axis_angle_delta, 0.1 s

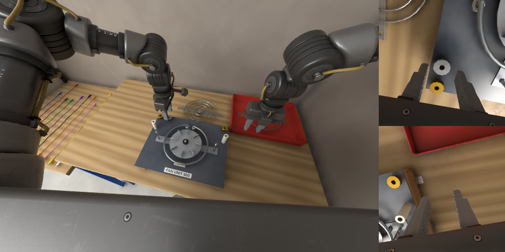R 419 -236 161, 0 0 -100, -18 -98 0, 36. L 514 127 119, 1 0 -100, -98 18 -1, 43. Base. Head 3 55. Camera 122 4 584, 57 3 -82, 5 -100 0

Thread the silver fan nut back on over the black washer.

right position: 0.0 0.0 0.0; rotation: -0.51 0.76 -0.40 0.1
left position: -0.1 0.0 -2.1; rotation: 0.27 0.93 0.23 0.1
base: 0.0 0.0 0.0
